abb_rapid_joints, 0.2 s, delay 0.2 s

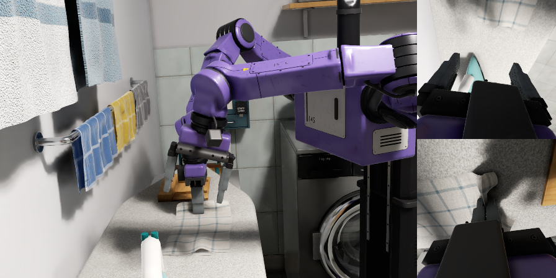R joints 130 -11 29 86 -6 -51 77, 509 5 153, 2 6 -100, -39 -92 -7, 6. L joints 127 48 54 90 -46 -82 -55, 594 263 299, 24 -10 -96, -89 37 -26, 94. Torso joints 734. Base. Camera 852 1120 612, -32 -92 -23, -94 34 -7
T_ROB_R: MoveAbsJ [129.8,-10.8,29.4,86.2,-6.4,-50.6,77.4], vmax, fine, tool0;
T_ROB_R: g_MoveTo 6.4;
T_ROB_L: MoveAbsJ [127.1,47.7,54.1,90.1,-45.7,-81.6,-55.4], vmax, fine, tool0;
T_ROB_L: g_MoveTo 94.0;
Set_torso [734.4];
Set_base [0.0,0.0,0.0];

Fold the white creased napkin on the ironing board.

T_ROB_R: MoveAbsJ [130.6,-10.5,29.7,86.4,-5.9,-51.6,77.5], vmax, fine, tool0;
T_ROB_R: g_MoveTo 6.5;
